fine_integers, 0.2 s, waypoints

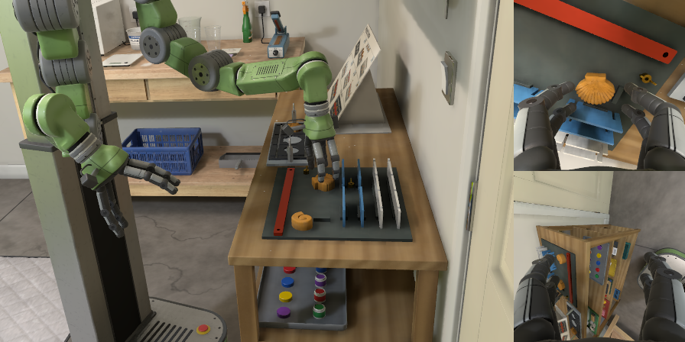R 335 -313 128, 56 22 -80, -73 -32 -60, 126, tips 18 -74 147, 18 74 147, -18 74 147, -18 -74 147. L 575 108 50, 9 -1 -100, -54 84 -6, 72, tips 19 44 146, 18 -44 146, -18 -44 147, -18 44 147. Base. Camera 947 -1100 640, -38 82 -42, 92 39 -6
33475,-31288,12821,-21472,14156,-4969,12610,1842,-7384,14667,1842,7368,14672,-1842,7365,14673,-1842,-7365,14673,57507,10774,5035,-8709,29323,-586,7207,1895,4390,14645,1842,-4416,14642,-1842,-4437,14665,-1842,4442,14656,0,0,0

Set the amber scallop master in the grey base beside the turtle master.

33539,-31299,12830,-21472,14156,-4967,12610,1842,-7381,14669,1842,7362,14675,-1842,7362,14675,-1842,-7362,14675,57576,10750,3616,-8922,30050,9,7244,1892,4410,14646,1842,-4445,14643,-1842,-4449,14668,-1842,4472,14656,1,0,1
